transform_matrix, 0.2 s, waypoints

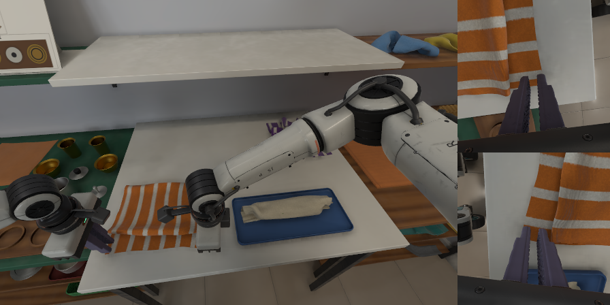R 362 -8 819, 5 -1 -100, 99 -13 5, 11. L 398 278 821, 5 -1 -100, -100 9 -5, 12. Base. Head -10 45. Camera 150 -14 1366, 70 -12 -71, -17 -99 0
right matrix: 0.135 0.990 0.048 0.362 0.991 -0.135 -0.008 -0.008 -0.001 0.048 -0.999 0.819; gripper: 0.011
left matrix: -0.087 -0.995 0.048 0.398 -0.996 0.087 -0.009 0.278 0.005 -0.048 -0.999 0.821; gripper: 0.012
base: 0.000 0.000 0.000
head: -0.173 0.785

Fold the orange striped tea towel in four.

right matrix: 0.135 0.990 0.048 0.362 0.991 -0.134 -0.008 -0.009 -0.002 0.048 -0.999 0.810
left matrix: -0.088 -0.995 0.047 0.398 -0.996 0.087 -0.009 0.278 0.005 -0.048 -0.999 0.810
head: -0.172 0.786
